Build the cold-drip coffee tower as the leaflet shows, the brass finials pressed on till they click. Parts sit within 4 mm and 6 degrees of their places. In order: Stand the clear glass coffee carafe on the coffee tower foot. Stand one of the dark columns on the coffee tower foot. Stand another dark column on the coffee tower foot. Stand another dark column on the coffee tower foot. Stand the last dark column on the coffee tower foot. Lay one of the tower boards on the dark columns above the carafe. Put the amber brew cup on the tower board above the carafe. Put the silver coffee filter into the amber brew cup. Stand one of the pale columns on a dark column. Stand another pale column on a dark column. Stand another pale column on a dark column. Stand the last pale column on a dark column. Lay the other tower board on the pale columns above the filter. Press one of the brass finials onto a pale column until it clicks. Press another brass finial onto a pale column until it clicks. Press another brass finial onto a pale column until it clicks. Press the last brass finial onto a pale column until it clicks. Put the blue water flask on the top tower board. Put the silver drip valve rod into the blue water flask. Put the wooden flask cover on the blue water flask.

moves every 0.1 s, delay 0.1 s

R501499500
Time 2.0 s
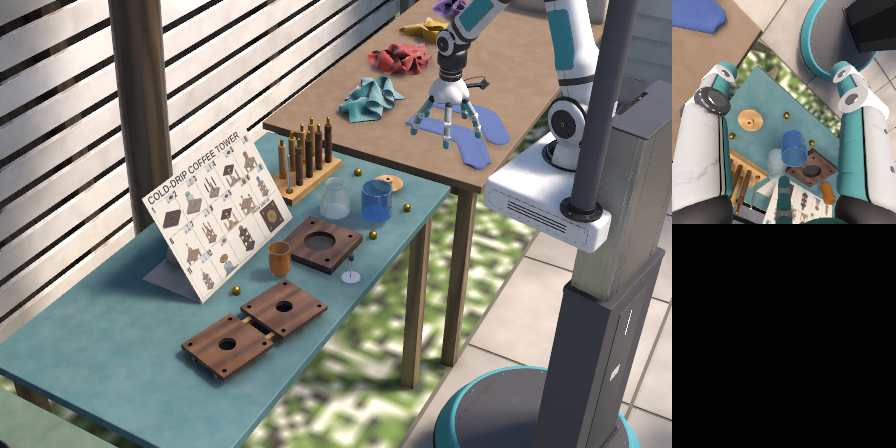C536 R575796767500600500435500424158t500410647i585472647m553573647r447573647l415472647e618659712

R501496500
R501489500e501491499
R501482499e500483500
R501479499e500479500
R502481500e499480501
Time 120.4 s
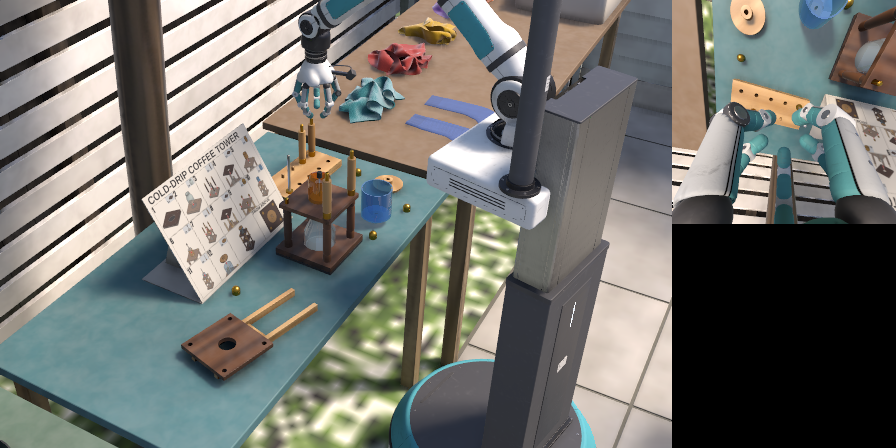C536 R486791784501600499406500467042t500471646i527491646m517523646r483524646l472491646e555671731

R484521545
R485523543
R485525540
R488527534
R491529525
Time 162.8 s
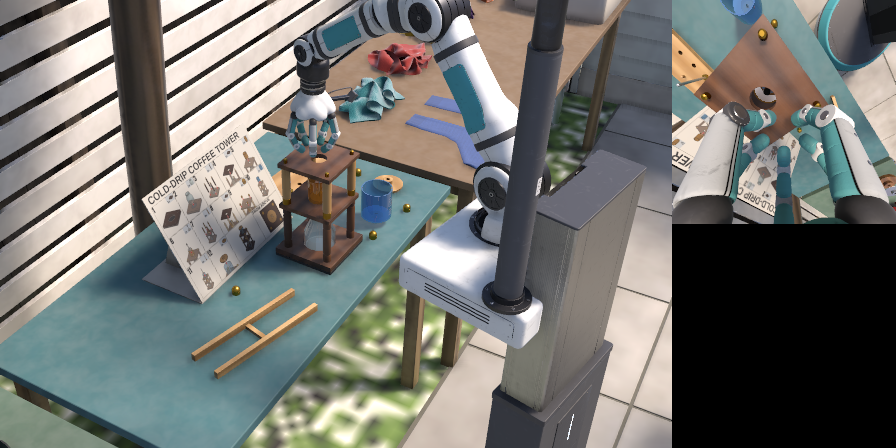C536 R488773706499600498441498419039t500472646i526492646m516522646r484522646l475492646e550661641

R530498503497518503500t500501500i498501499m499498499r502498499l502501499
R529501504497518503500t500505498i493502497m496494497r504494497l507502497
R529503504498517504500t500499501i503499501m502502501r498502501l497499501
R529505505498518504500
R529508504498518504500t500497502
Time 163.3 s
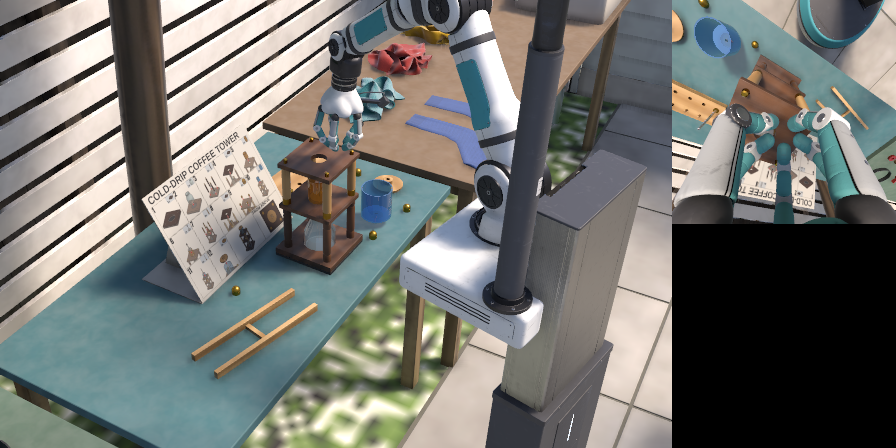C536 R503773707491599495418490444027t500476645i520494644m512516644r488516644l480494644e559656640

R528510505498518504500m502503501
R527512505499518503500
R526515506499518503500
R525518506499518504500
R525522507500518505500
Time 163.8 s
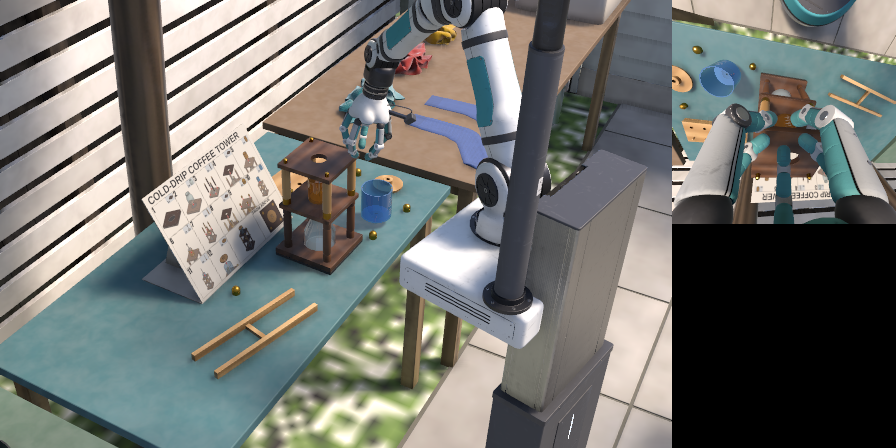C536 R518780710482598497405482476038t500473647i526492646m516522647r484521647l474492647e566655642

R524527508500518504500
R522534509500517504500
R518540511501517504500
R514545512501516504500
R510549511501513503500
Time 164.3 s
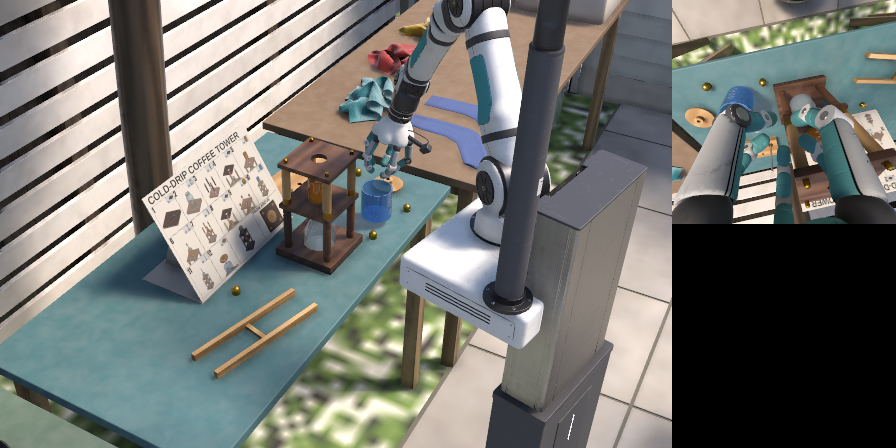C536 R529797716474596504404473509038t500473647i526492646m516522647r484521647l474492647e569659651

R504551511502510502500
R499551512502508501500
R495550512501505501500
R491549511501502501500
R489544509501501501500
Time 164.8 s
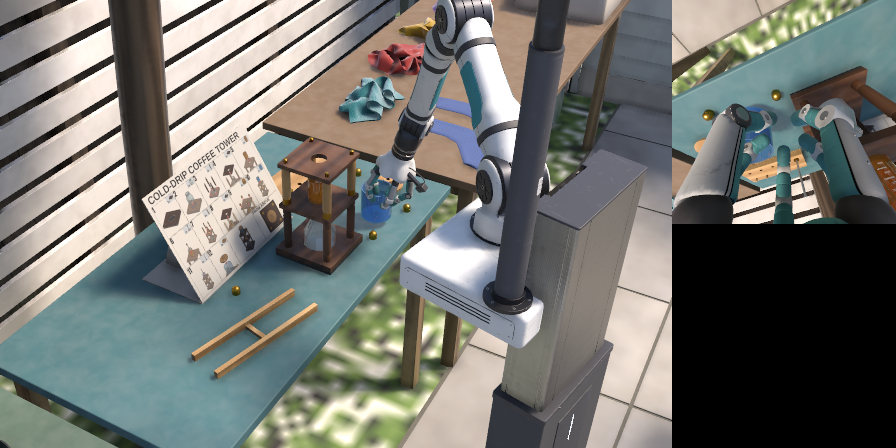C536 R531826723471595510408470526038t500473647i526492646m516522647r484521647l474492647e565677669

R489538508
R492529506
R495521504
R497514501
R499509500
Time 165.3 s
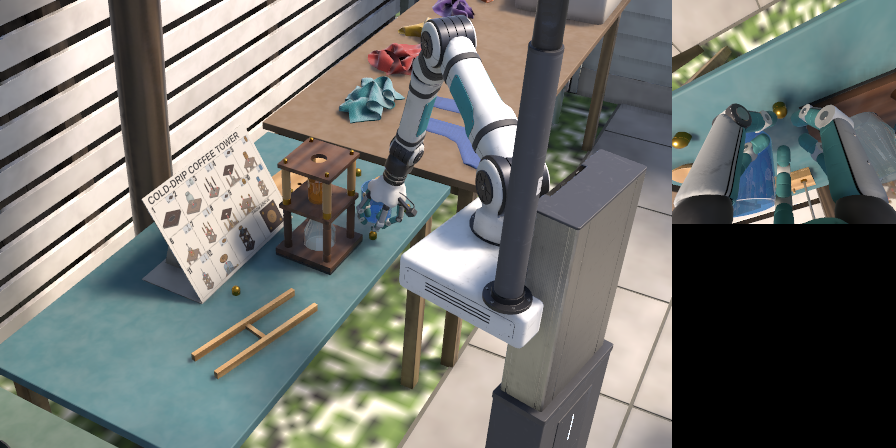C536 R526845727471595511409469527038t500473647i526492646m516522647r484521647l475491647e560694678

R500504500
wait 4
R500499499
hold
R500499498l499501500
hold
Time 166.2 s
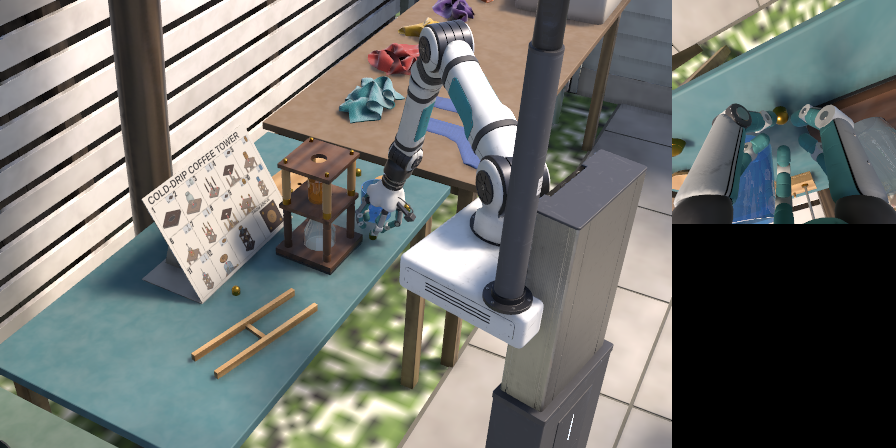C536 R526848727471595511409469527038t500473647i526492646m516522647r484521647l475491647e559697679

R500499499
hold
R500500499
R501504498l500499500
R502508498
R502511498
R502511499l500501500
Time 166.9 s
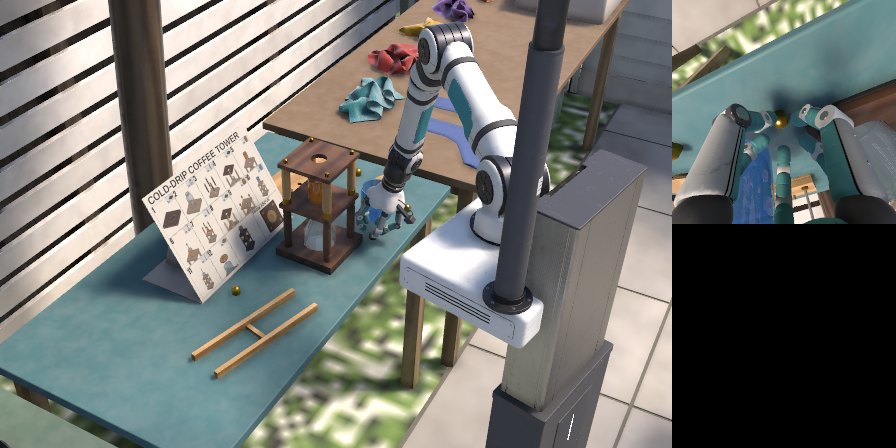C536 R526850727471595511409469527038t500473647i526492646m516522647r484521647l474491646e559698680

R501508499l500501500
R500504499
hold
hold
Rt500502500i498501500m500498500r501499500l502500500
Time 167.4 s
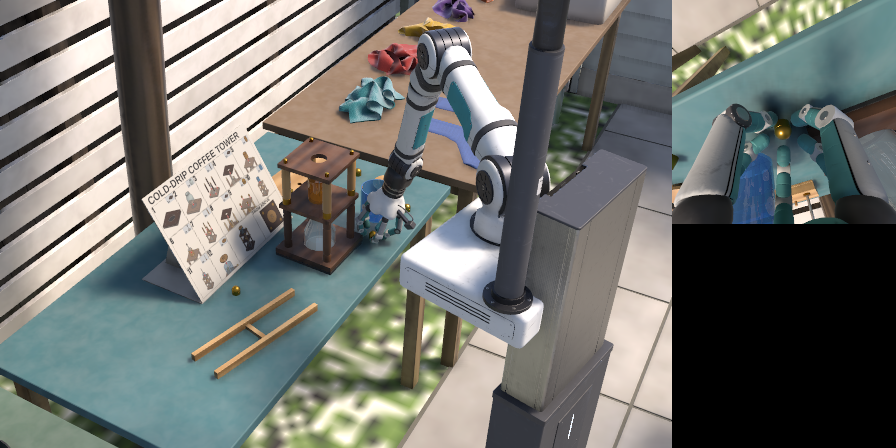C536 R526854727471595511409469527037t500473646i526492646m515522646r484521647l474492646e558701681

Rt500505500i495502500m498496500r504496500l505501500
R501500499t500508500i492503500m496493500r505493500l508502500
Rt500510500i490503500m495491500r507491500l510503500
Rt500508500i492502500l508503500
Rt500506497i490503495m495492496r506492495l510503495
Rt500513491i481506487m488484487r512483486l519506487
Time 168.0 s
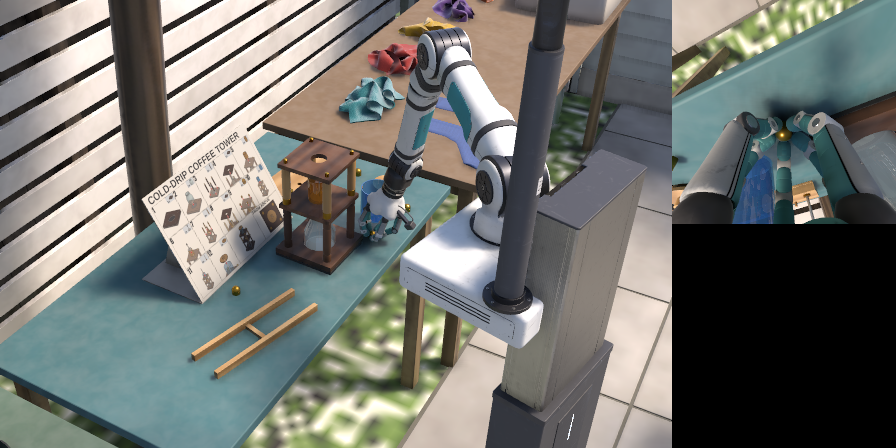C536 R526854727471595511409469527018t500483647i517495647m510514647r490514648l483494647e558701681

Rt500521486i472509479m483477479r517475478l528509479
Rt500520487
Rt500520487i473509479r517476479l527509479
Rm484478480
hold
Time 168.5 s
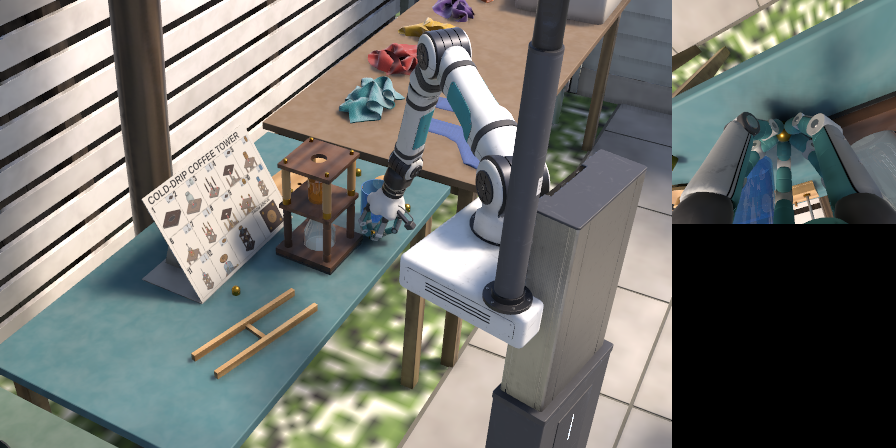C536 R526854727471595511409469527014t500485645i514495645m509512645r491512646l485495645e558701681

hold
R500492499
R501484499
R503479498
R505476495
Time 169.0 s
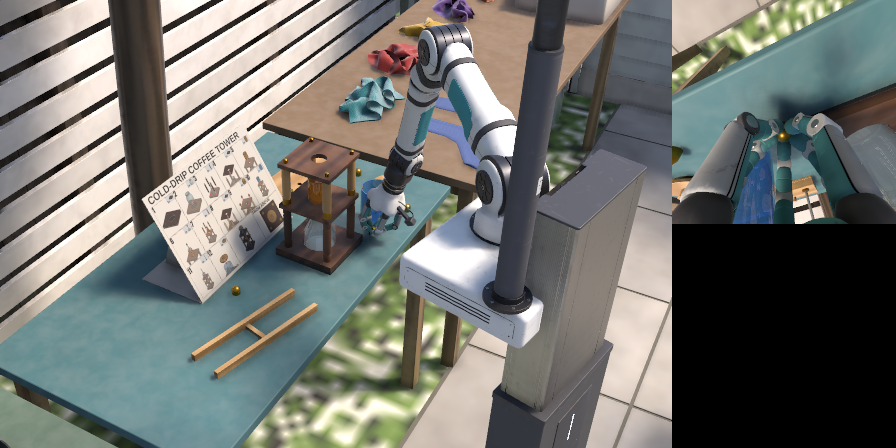C536 R526850727471595511409469527013t500485645i514496645m509512645r491512646l485495645e559699680

R508467493
R510458490
R510452489
R508449489
R505448490
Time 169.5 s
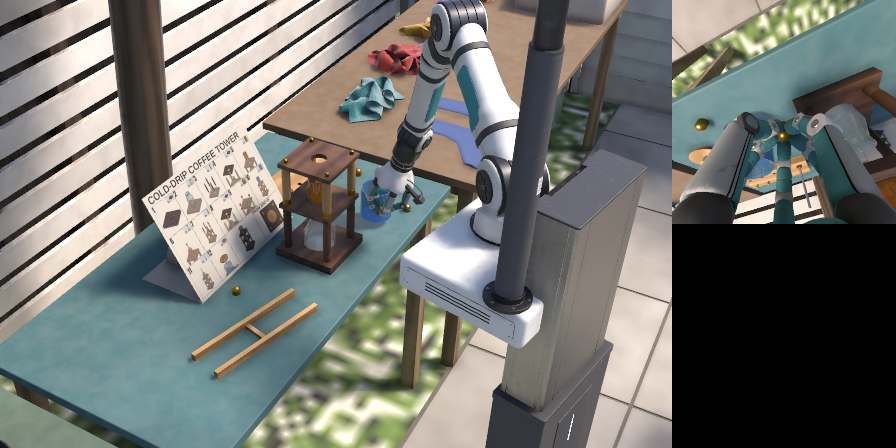C536 R531829722471595511409469527013t500485645i514496645m509512645r491512646l485495645e563681672

R501448492499501500500
R497448493
R493448494500501499500
R488449496500501500500
R484450497499502500500
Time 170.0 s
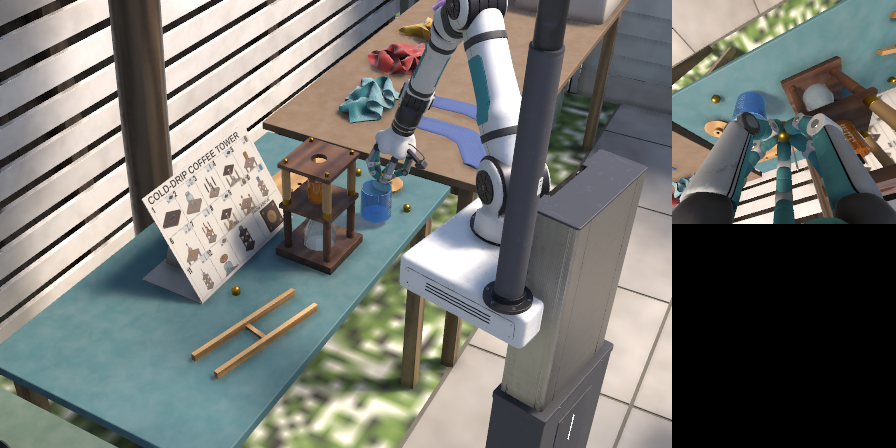C536 R529800719471595512409469528013t500485645i514496645m509512645r491512646l485495645e568661654

R480452499499502500500
R477454501500502500500
R476461502500502500500
R476470502
R479482502500501501500
